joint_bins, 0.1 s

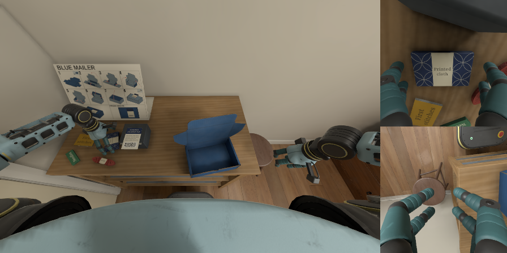R joints 13 119 -50 140 79 -43 -44, 276 -381 912, 9 0 -100, 11 99 0, 30, tips 18 -23 131, 19 23 131, -19 23 131, -19 -23 131. L joints 36 75 -59 97 75 -70 36, 411 421 828, -1 0 -100, -96 -27 1, 112, tips 19 70 128, 19 -71 129, -19 -71 128, -19 70 129. Torso joints 741. Base. Head 0 58. Camera 121 0 1426, 53 0 -85, 0 -100 0

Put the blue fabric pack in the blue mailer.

128 128 128 128 128 128 128 69 128 128 128 128 128 128 128 128 128 128 128 128 127 127 128 127 128 129 128 255 128 128 128 128 128 128 128 128 128 128 128 128 128 128 128 128 128 128
